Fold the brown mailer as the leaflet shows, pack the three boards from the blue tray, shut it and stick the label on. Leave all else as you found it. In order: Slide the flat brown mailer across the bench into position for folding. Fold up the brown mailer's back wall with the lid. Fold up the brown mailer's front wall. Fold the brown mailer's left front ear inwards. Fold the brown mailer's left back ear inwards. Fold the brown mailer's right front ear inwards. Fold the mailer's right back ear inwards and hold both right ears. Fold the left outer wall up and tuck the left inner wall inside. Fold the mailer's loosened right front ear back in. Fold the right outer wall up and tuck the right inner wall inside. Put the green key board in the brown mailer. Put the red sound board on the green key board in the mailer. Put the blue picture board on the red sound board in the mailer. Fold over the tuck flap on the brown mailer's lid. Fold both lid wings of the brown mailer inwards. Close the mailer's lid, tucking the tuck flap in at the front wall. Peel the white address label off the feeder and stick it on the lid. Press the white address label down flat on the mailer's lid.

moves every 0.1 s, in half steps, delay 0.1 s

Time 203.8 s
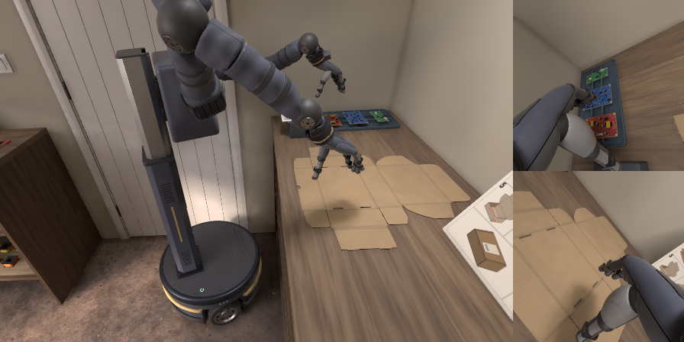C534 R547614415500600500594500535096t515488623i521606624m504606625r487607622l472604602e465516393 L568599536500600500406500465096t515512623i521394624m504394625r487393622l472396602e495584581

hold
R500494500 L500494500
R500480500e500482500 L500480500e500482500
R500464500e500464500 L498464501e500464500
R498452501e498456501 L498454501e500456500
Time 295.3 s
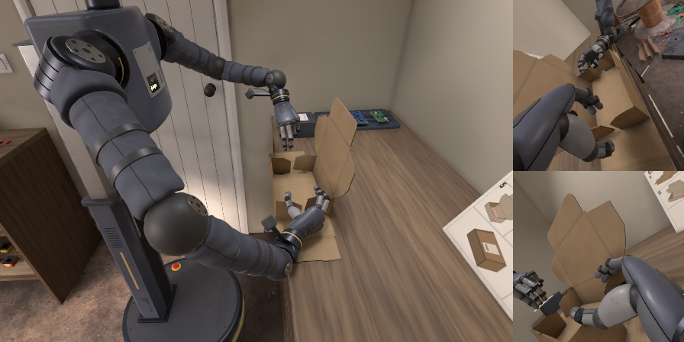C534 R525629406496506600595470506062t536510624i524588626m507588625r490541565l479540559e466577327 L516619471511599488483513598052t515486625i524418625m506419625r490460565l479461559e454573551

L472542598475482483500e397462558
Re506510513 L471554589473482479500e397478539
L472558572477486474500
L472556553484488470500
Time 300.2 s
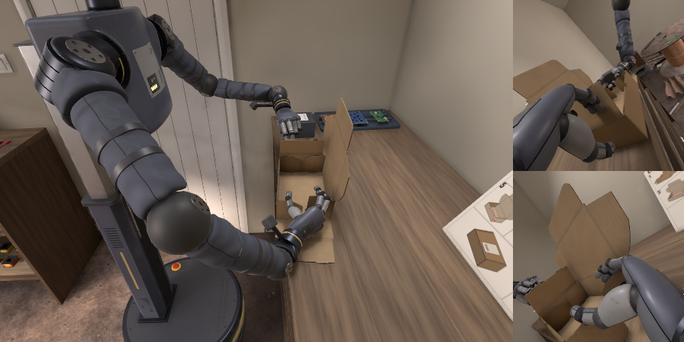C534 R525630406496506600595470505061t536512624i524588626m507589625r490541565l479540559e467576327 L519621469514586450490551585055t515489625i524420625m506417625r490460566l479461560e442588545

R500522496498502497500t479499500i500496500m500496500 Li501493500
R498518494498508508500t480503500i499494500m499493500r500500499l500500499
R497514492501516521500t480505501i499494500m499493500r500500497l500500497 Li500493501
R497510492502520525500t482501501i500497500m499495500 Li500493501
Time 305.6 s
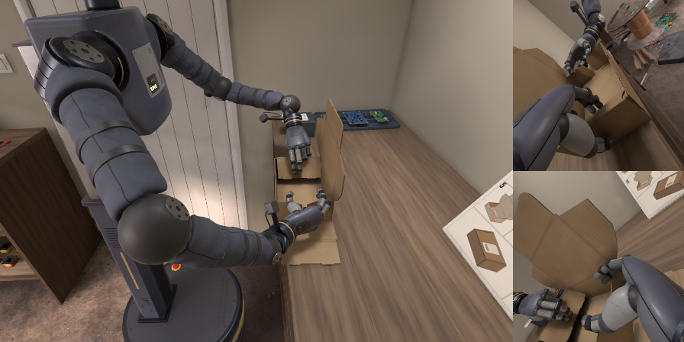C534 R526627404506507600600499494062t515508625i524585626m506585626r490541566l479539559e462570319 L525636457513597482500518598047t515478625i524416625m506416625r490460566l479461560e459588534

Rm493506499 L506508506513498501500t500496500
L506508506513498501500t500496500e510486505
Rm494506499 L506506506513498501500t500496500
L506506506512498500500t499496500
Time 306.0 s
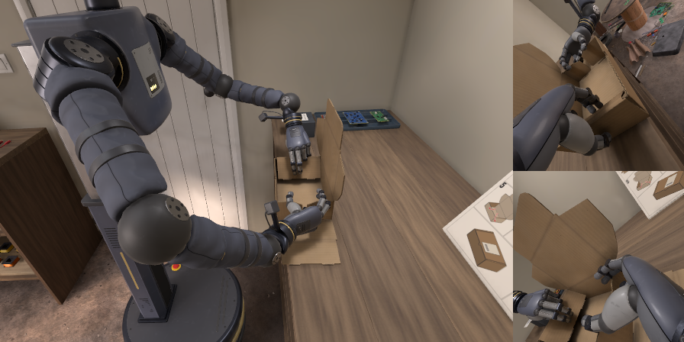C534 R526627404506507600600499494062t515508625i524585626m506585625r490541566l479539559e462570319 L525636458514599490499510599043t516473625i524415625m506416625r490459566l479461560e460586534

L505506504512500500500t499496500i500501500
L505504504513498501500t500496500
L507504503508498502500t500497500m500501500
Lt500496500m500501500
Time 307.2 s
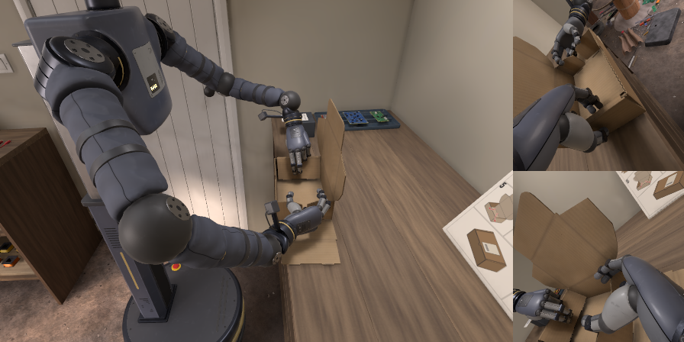C534 R526627404506507600600499494062t515508625i524585626m507586626r490541566l479539559e462570319 L525637459514599500498500600033t515465623i524417625m506417625r490460563l478461557e462585534

Rm493504500 Lt501493498r500499498l501499499
Lt501492498i499505500m500504500l500499498
Rm493504499 Lt501490497i499506500m500505499r500500498
L505502497507498500500t501489497m500505499l500500499
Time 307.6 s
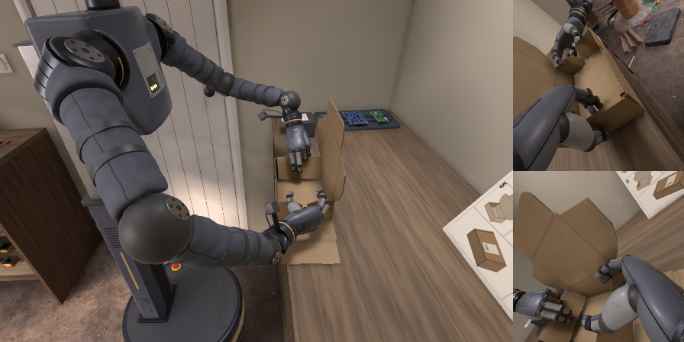C534 R526627404506507600600499494062t515508625i524585626m506586626r490541566l479539559e462570319 L525637459514599500498500600030t515464623i524418625m506419625r490459561l479460555e462585534

L506502494516498499500t501488496i500506499m500506499
L507502493521498499500t501488496i500507499m500506499l501500499
L509502492522498501500t501486495i500507499m500506499r500499499
L508502490522496501500t501485495i499506499m499506499l500500499
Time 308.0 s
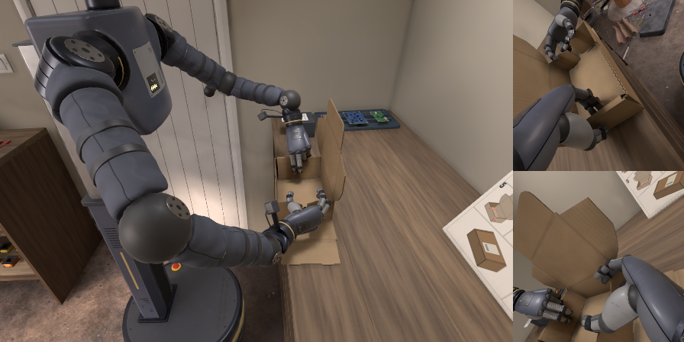C534 R526627404506507600600499494063t515508625i524585626m506587625r490541566l479539559e462570319 L526637460514598514497487599021t515460623i524423625m507424624r490459560l479459554e466583532

L506504491521496499500t501486495i499506499m499506499r500499499
Rm494503500 L506502494513498499500t501484494i499507499l500500499
Lt502482493m500507499r499500499
Rm494502500 Lt502480492i500507499
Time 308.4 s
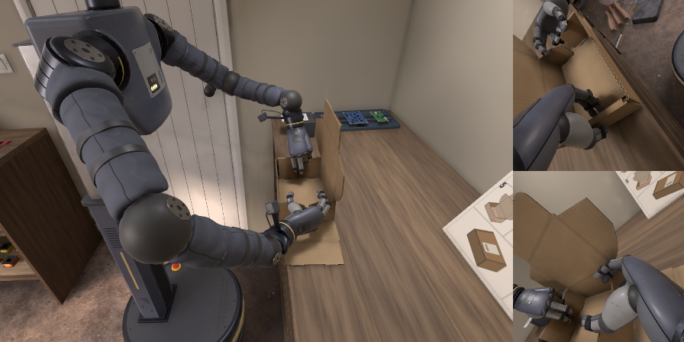C534 R526627404506507600600499494063t515508625i524585626m506587625r490541566l479539559e462570319 L526637459514596523495477597021t515460623i523425625m506424624r490458559l478459553e469583529

Lt502479491i500508499m500508498r500500498l500499499
Rm494501500 L504502500489502502500t502478491i499509499m500509498
L503502501475504502500t503477490m500510498r500499499
L504502502469504500500t503476489i499510498m500510497r500499499l500500499
Rm494501500 L504502502471504502500t503476489i499511498m499510497
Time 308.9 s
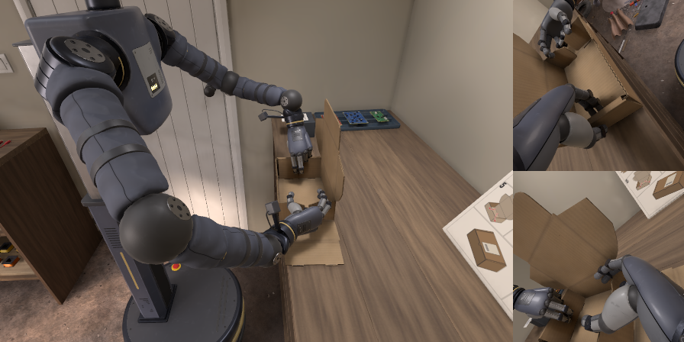C534 R526627404506507600600499494063t515508625i524585626m506586625r490541566l479539559e462570319 L526637459514598515496486599019t515459623i523425625m506425624r490458557l478459552e466583532

L504502500479504501500t502476489i499512498m499511497
Lr500500499
Rm495500500
hold
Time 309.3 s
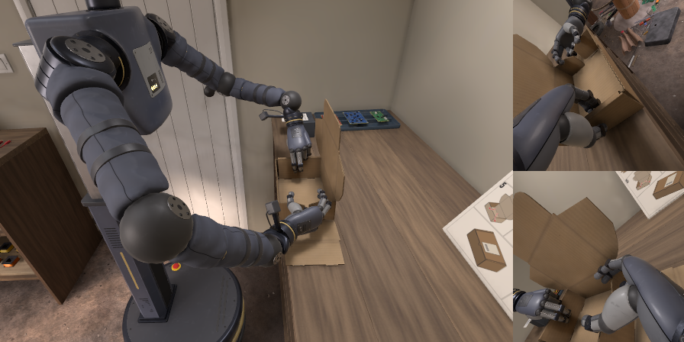C534 R526627404506507600600499494063t515508625i524585626m506586625r490541566l479539559e462570319 L526637460514599500499500600016t515458623i523427625m506427624r490457557l478459551e463584534

hold
L504496495
L504492495
L506488494
L507488496
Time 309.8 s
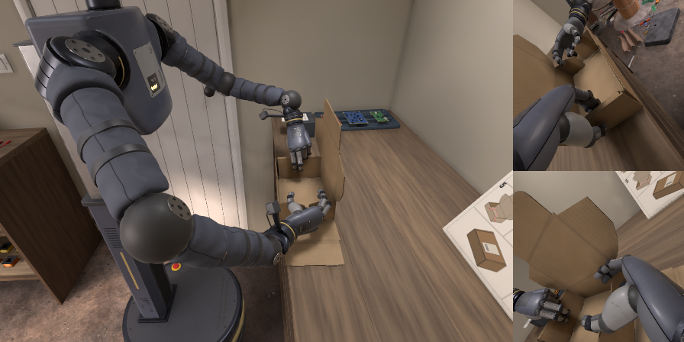C534 R526627404506507600600499494062t515508625i524585626m506586625r490541566l479539559e462570319 L526636460514599500499500600015t515458623i523427625m506427624r490457556l478459551e463584534

L505492497
hold
Rm494500501
hold
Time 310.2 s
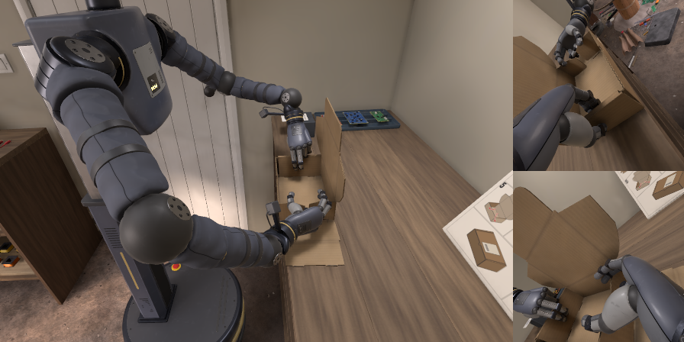C534 R526627404506507600600499494062t515508625i524585626m506586625r490541566l479539559e462570319 L526634460514599500499500600015t515458623i523427625m506427624r490457557l478459551e463584534

Rm494499500
hold
hold
L506506494507496500500
L506510491517494501500
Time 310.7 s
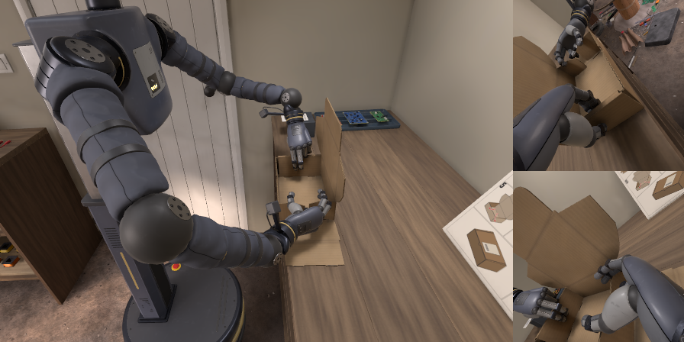C534 R527627404506507600600499494062t515508625i524585626m506585626r490541566l479539559e462570319 L526634460514599500499500600015t515458623i523427625m506427624r490457557l478459551e463584534

L505512490522496501500
L505512490521496499500
L507514489521496499500
L505514490522496501500t502474487i500508498m500507498
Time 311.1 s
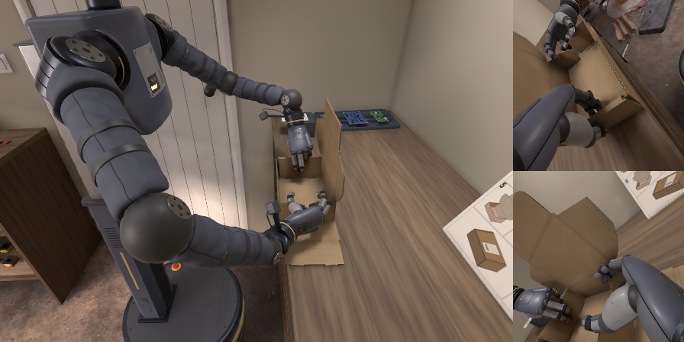C534 R527627404506507600600499494062t515508625i524585626m506586626r490541566l479539559e462570319 L527636459514598514495486599016t515460624i523429625m506428624r490457556l478459551e467583531

L505514492
L505514497t502473487i500505499m500505500
L504512500494500502500
Rm495498500 L504510502482502502500t502470486
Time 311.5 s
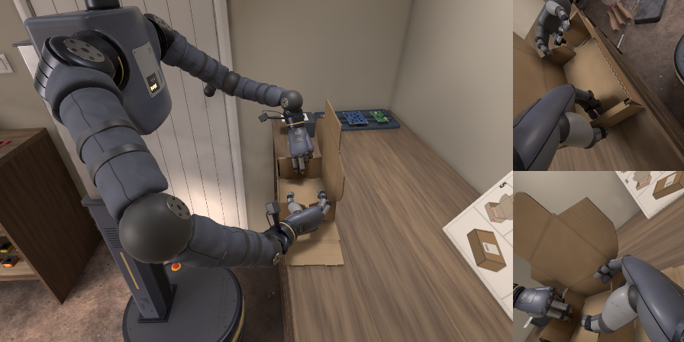C534 R526627404506507600600499494063t515508625i524585626m506586626r490541566l479539559e462570319 L527636458514596522493478597017t515462625i524431624m506430622r490457556l478459551e469583529

Rm495498499 L504510502478504502500
L504508500477504501500
L504508500477504501500
Rm495498500 L503506498475504502500t502474487i499507498m500507498
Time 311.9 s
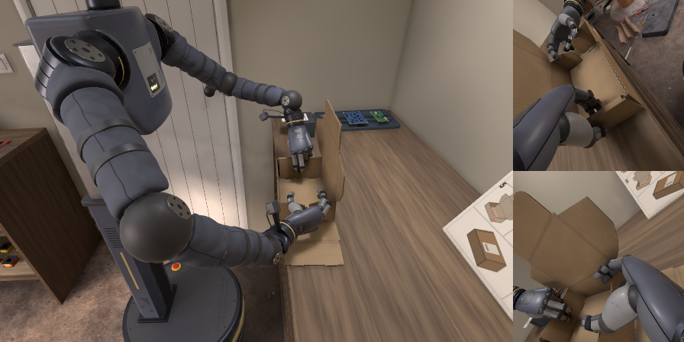C534 R526627404506507600600499494062t515508625i524585626m506585625r490541566l479539559e462570319 L527637459514599507496494600016t515460624i524429624m506428624r490457556l478459551e465584532

L503504498475504502500
L505504497477502501500t502475488i499508498
L504504495484502501500
hold
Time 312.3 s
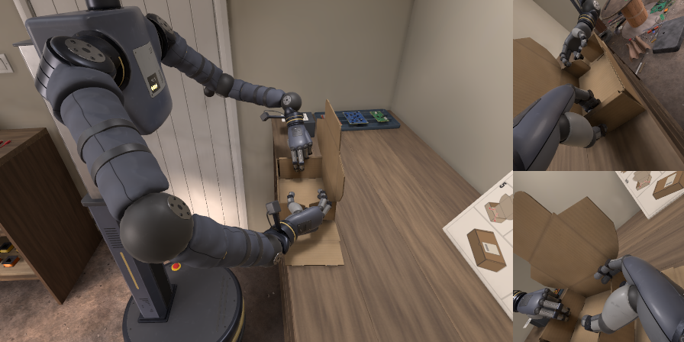C534 R527627404506507600600499494062t515508625i524585626m506585625r490541566l479539559e462570319 L527637460514598489498512599015t515459623i524429624m506428624r490457557l478459551e460586535

hold
R501518494499498506500t500498500i500503500m495502501
R505518492500496504500
R508518490500496504500m495503501
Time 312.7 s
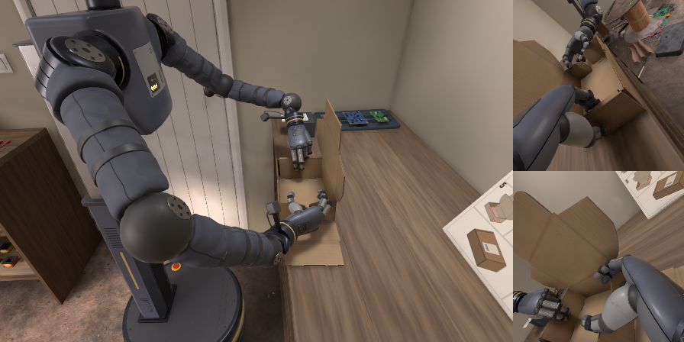C534 R527627404505507600600498495064t515507625i524587626m506586625r490541566l479539559e463570319 L527637460514598486499514599014t515458623i524429624m506429624r490457557l478459551e460586535

R510516489499498503500m495503500
R510516489499498503500 Lt501476489
R511516488499498503500t500499499m495504499
hold
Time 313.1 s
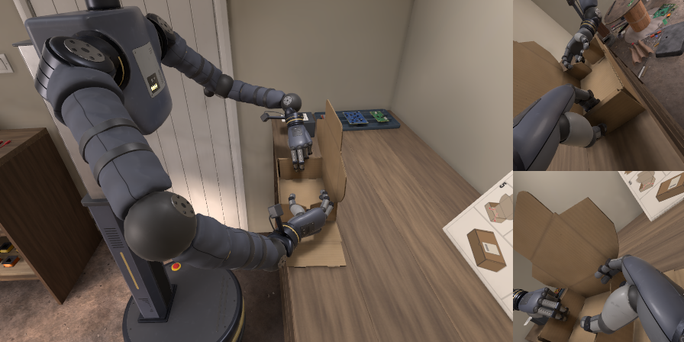C534 R528627403504507600600495497065t516506625i524588626m506585626r490541566l479539559e464570320 L527637459514598486499514599014t515457623i524428624m506428624r490457557l478459551e460586534

R506514494500498504500m495506499 Lt501477489m500508497
Rt498499500 Lt501478489i499509498
R503514498m496507500
Rm496507500
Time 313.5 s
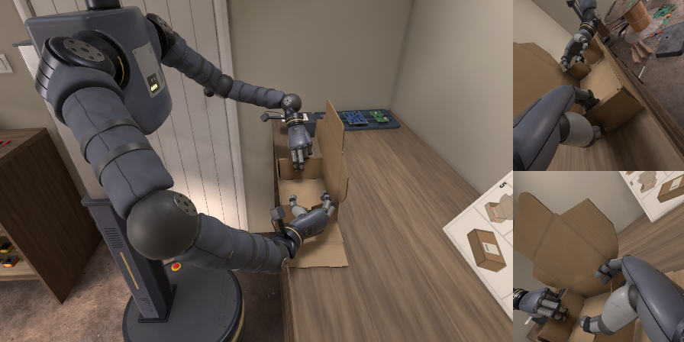C534 R528627402503507600600494498066t516506624i524588626m506585625r490541566l479539559e464570320 L527637459514598486499514599014t515457623i524428624m506428624r490457557l478459551e460586534

R505512497500500500500t497499500m496507500
R504510495498500494500m496507500
R502508496499498491500m496507500
R502506496500498488500
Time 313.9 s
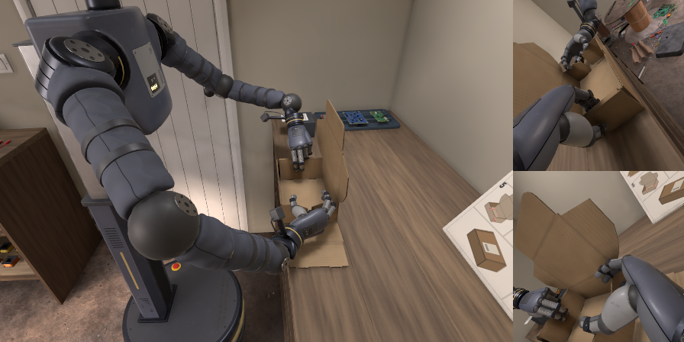C534 R528627402503507600600491498067t517506625i524588626m505588625r490541566l479539559e464571321 L527637459514598486499514599014t515457623i524428624m506428624r490457557l478459551e460586534

R502506496500498493500t495499500
Rt494498499m498501500
R500506500t496502500i500499500m503500500
Rt497507500i500497500m504496500r500500498l500500498
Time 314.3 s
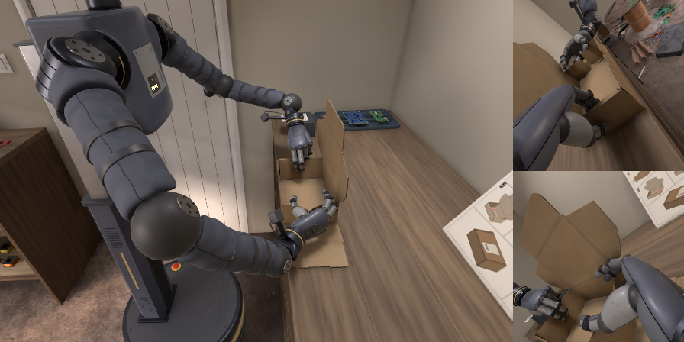C534 R529627402502507600599486499068t518507625i524588626m502592625r490541566l479539559e464571321 L527637459514598486499514599014t515457623i524428624m506428624r490457557l478459551e460586534

Rt497508500i500496500m503495500r500500497l501500497
Rt497504500
Rt496492499i500503500m500499500r500500502l500500502
Rt495489499r500500502l500500502
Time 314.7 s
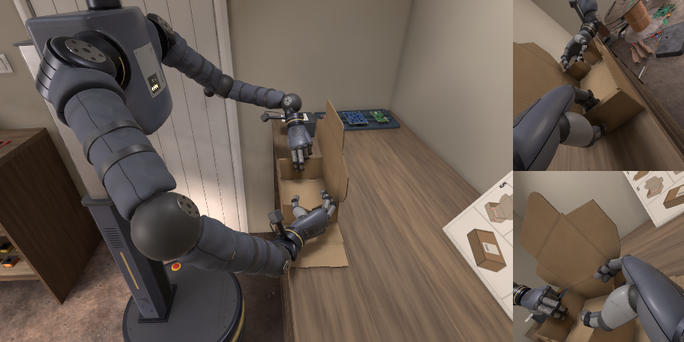C534 R528627402502507600599487499057t518514625i524585626m506588625r490541563l479539557e464572321 L527637459514598486499514599014t515457623i524428624m506428624r490457557l478459551e460586535

Rt495488499i500503500r500500502
Rt495491499r500500501l500500501
Rt494492499
Rt493494499
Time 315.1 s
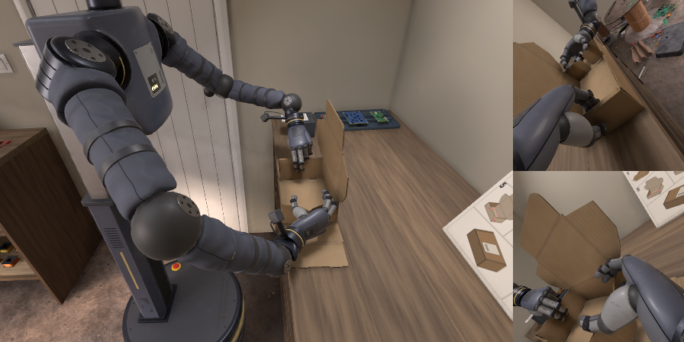C534 R529627402502507600599487499068t518505625i524588626m506588625r490540566l479539559e464571321 L527637459514598486499514599014t515457623i524428624m506428624r490457557l478459551e460586534

hold
R499506498501500497500t492496499
R499504498500500493500
R500504500499500491500t491497499
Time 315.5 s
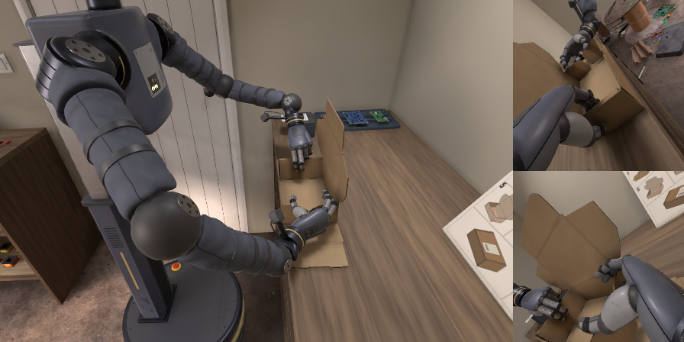C534 R529627402502507600599487499069t518504625i524588626m506588625r490540566l479539560e464571321 L527637459514598486499514599014t515457623i524428624m506428624r490457557l478459551e460586534

R500504500500502488500t491498498
R498504501500502488500
R497506499t491498498
Rt491497499
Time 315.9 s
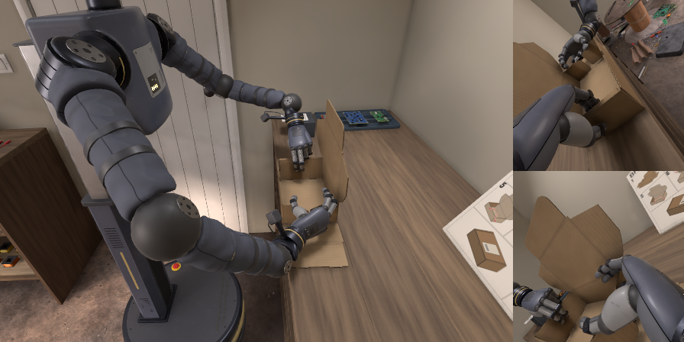C534 R529626402503507600598480498067t516505624i524588626m506588625r490540566l479539560e464572322 L527637459514598486499514599014t515457623i524428624m506428624r490457557l478459551e460586534

hold
Lt501479490
Rt491496499
Lt500485494i500506499m500506498
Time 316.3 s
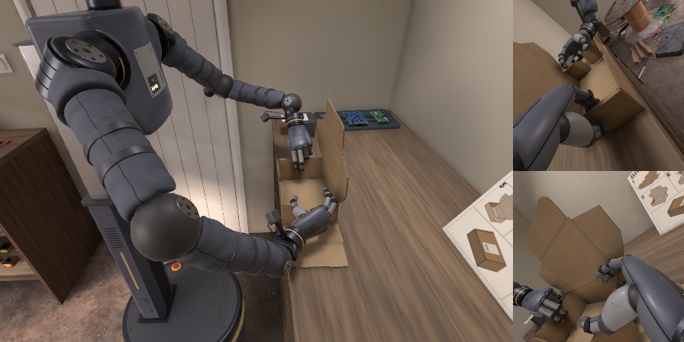C534 R529626402503507600598480498067t515506624i524588626m506588625r490540566l479539560e464572322 L527637459514598486499514599014t515457623i524428624m506428624r490457557l478459551e460586534

L502504496t500496499i500502500m500502500
L500504493499498503500t500501500i500499500m500499500
L500504488t500502500i500498500m500497500
L499504487500498500500i500497500
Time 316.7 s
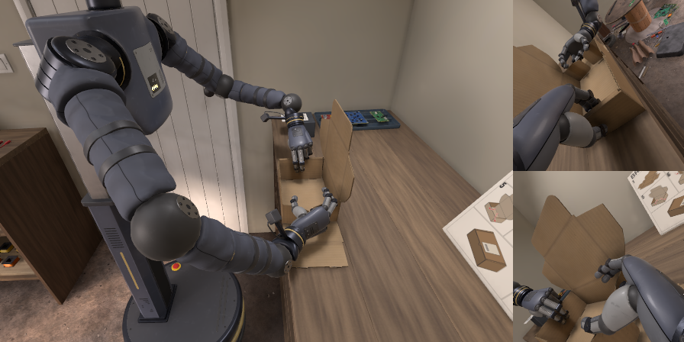C534 R529626402503507600598480498068t514505624i524588626m506588625r490540566l479539560e464572322 L527637458513598486498515599020t515461624i524426625m506426625r490457556l478459551e460587534

L500504488
Rt493497499 L500506488501498502500
L500506488t501495498
L500504488t501494498
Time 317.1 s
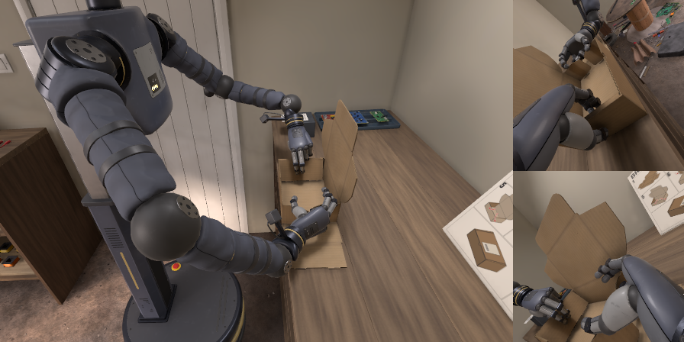C534 R529626402503507600598480498068t514505624i524588626m506588625r490540566l479539560e464572322 L527637456513598486496514599025t514465625i524424625m506424625r490457556l478459551e460587533

L499504491t501493498r500500501
hold
Lt502491497
Rt494498499 Lt502490497
L500504496500500500500t503489497
Rt494499499 Lt503489497i499501500
Lt503488496
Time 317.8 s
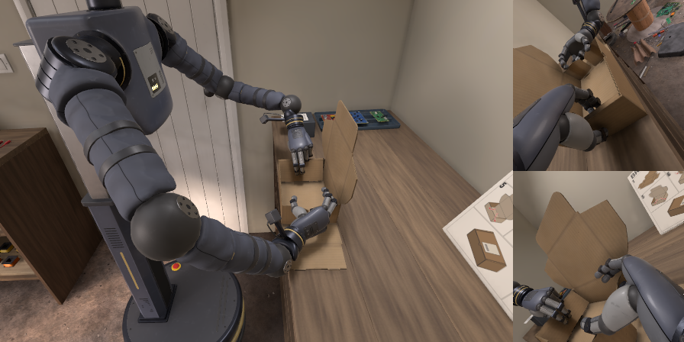C534 R529626402503507600598480498068t515505624i524588626m506588625r490540566l479539560e464572322 L527637455514598487496514599026t514465624i524424625m506424625r490457557l478459551e460587533

R500506500500504504500 Lt503487496r500500499
R499504503501506509500
R498502501502504506500 Lt504486496
R500502500501502502500 Lt503486495
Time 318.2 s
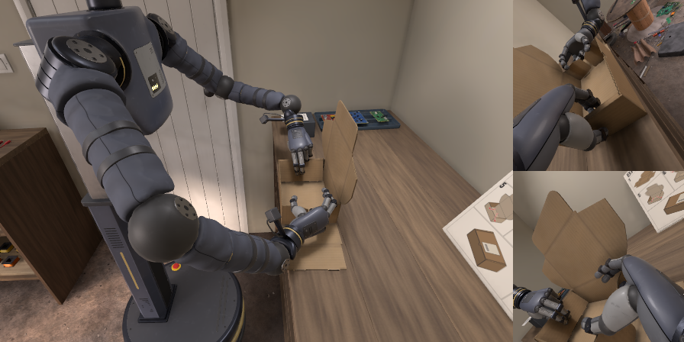C534 R529626402505507600599485496068t513505624i524588626m506588625r490540566l479539560e463572320 L527637455514598487496514599024t514463624i523424625m506424625r490457557l478459551e460587533

Rt497499499 Lt503486495i500502499
Rt498499499 Lt503486495m500502500
hold
Rt499499500 L500502496t502492497i500501501r500503509l501502508
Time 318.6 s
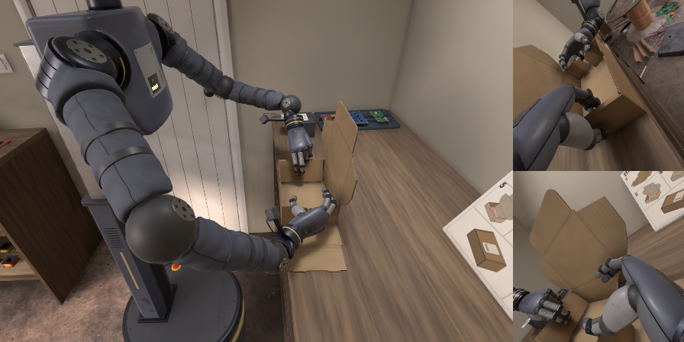C534 R529626402506507600599485495067t512505624i524588626m506588625r490540566l479539560e462572320 L527637455514598487497514599023t515463624i523424624m506424625r490457557l478459551e460587533

L500502488506500501500t502485494i500506500m500507498r500503507l501502506
Rt500499501 L499502484510502501500t503477490i499512499m499512497r500501503l501500502
L500504488511500502500t503477489i499513498m499513496r500499498
R502502499 L500502496511498502500t503478490i499512498m499512497r500500497
